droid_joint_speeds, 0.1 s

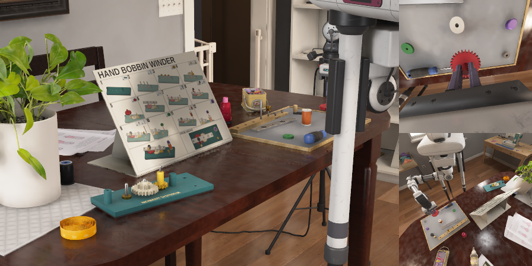R joints 79 95 -78 118 -80 98 5, 636 -144 99, 1 0 -100, 57 -82 1, 15. Torso joints 658. Base. Camera -1139 999 583, 90 -35 -27, -37 -93 -1

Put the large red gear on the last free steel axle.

[-0.19, 0.09, 0.18, 0.51, 0.24, -0.02, 0.30, 1.00, 0.000, 0.000, 0.000, 0.00]
